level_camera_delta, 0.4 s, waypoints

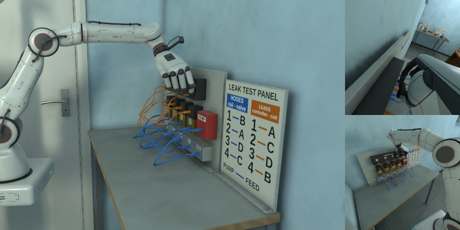R 60 173 1170, 30 95 11, 36 0 -93, 0, tips 24 53 155, 29 77 159, 9 65 87, -15 62 77, -32 61 70. Base. Camera 436, 0 21 98, 100 -2 0

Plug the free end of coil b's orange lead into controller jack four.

R502499501500500500501t499497500i497502500m500500502r500501500l500499500
